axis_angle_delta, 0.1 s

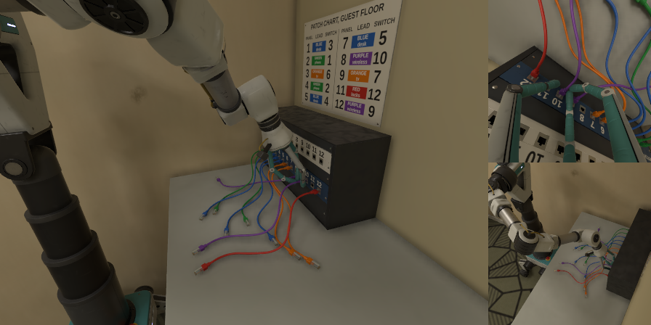R 698 -118 922, 42 7 -91, -15 99 0, 16, tips 0 -29 200, 6 3 200, -6 3 200. Base. Camera 395 -685 1262, 22 89 -40, 96 -27 -6

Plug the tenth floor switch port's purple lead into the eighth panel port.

position: -1.0 0.2 1.4; gripper: 1.5; thumb: 0.0 0.0 0.0; index: 0.0 0.0 0.0; middle: 0.1 0.0 0.0
base: 0.0 0.0 0.0
